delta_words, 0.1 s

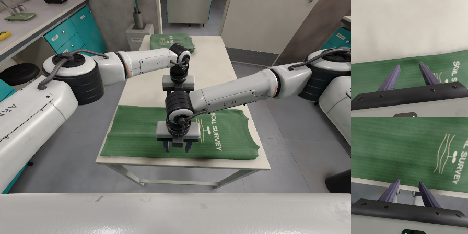R 7 490 189, 0 100 0, 100 0 -3, 67. L 12 490 416, 0 100 0, 100 0 -2, 66. Base. Head 0 55. Camera 1345, 0 82 57, 100 0 0

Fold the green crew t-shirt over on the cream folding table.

R left 2 down 1 tipaway 0 L right 1 tipaway 0 B500500500
